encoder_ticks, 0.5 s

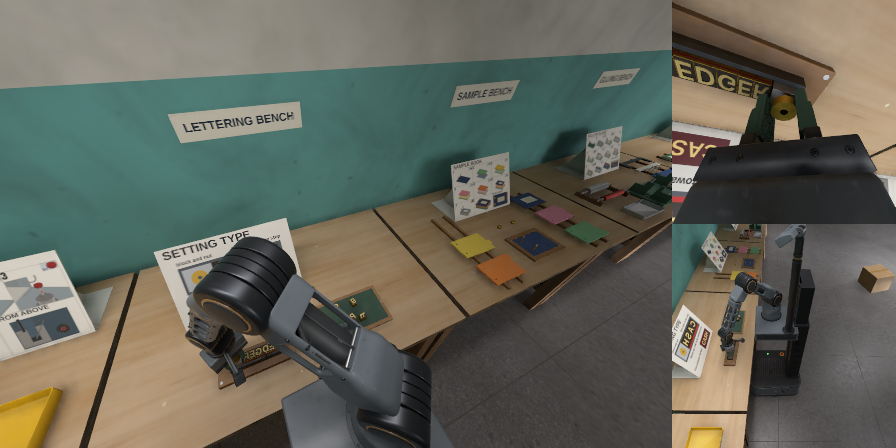R joints -46 39 112 0 29 -163, 349 304 74, -1 0 -100, -48 88 0, 28. Torso joints 576. Base. Camera 16 131 792, 68 -31 -66, -42 -91 0
1521,2497,3318,2052,2382,198,28,576,0,0,2048

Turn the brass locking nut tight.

1521,2496,3320,2055,2377,780,15,576,0,0,2048
